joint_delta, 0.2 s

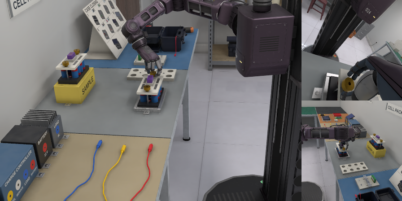R joints 104 48 -119 90 138 -80 -107, 430 -184 879, 0 1 -100, -71 71 1, 34, tips 13 16 104, 20 63 106, 5 63 105, -9 34 55, -18 33 50. Torso joints 579. Base. Camera 519 1373 1562, -4 -89 -46, -100 8 -5

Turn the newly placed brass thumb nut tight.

R519482470492510492463499t500499500i500500500m500500500r500500500l500500501 B500500500
